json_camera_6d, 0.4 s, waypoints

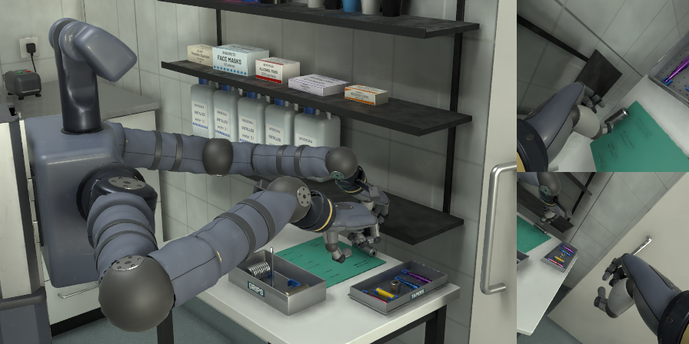R 171 142 1303, 29 81 50, 74 -53 41, 6, tips 18 32 106, 18 62 108, 7 43 74, -10 40 66, -21 39 59. L 263 136 1778, -9 87 49, -85 19 -48, 20, tips 15 -22 125, 15 -71 125, 6 -44 74, -10 -40 66, -22 -40 59. Camera 1589, -2 -94 -33
{"right": {"position": [0.171, 0.142, 1.303], "rotation": [-0.600, -0.253, 0.759, 0.744, -0.525, 0.413], "gripper": 0.006, "thumb": [0.018, 0.032, 0.106], "index": [0.018, 0.062, 0.108], "middle": [0.007, 0.043, 0.074], "ring": [-0.010, 0.040, 0.066], "little": [-0.021, 0.039, 0.059]}, "left": {"position": [0.263, 0.136, 1.778], "rotation": [0.511, 0.464, -0.723, -0.855, 0.189, -0.483], "gripper": 0.020, "thumb": [0.015, -0.022, 0.125], "index": [0.015, -0.071, 0.125], "middle": [0.006, -0.044, 0.074], "ring": [-0.010, -0.040, 0.066], "little": [-0.022, -0.040, 0.059]}}

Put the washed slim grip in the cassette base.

{"right": {"position": [0.172, 0.143, 1.304], "rotation": [-0.600, -0.254, 0.758, 0.745, -0.522, 0.415], "gripper": 0.006, "thumb": [0.018, 0.032, 0.106], "index": [0.018, 0.062, 0.108], "middle": [0.007, 0.043, 0.074], "ring": [-0.010, 0.040, 0.066], "little": [-0.021, 0.039, 0.059]}, "left": {"position": [0.266, 0.184, 1.792], "rotation": [0.512, 0.463, -0.724, -0.855, 0.189, -0.484], "gripper": 0.019, "thumb": [0.015, -0.022, 0.125], "index": [0.014, -0.071, 0.125], "middle": [0.006, -0.044, 0.074], "ring": [-0.010, -0.040, 0.066], "little": [-0.021, -0.040, 0.059]}}
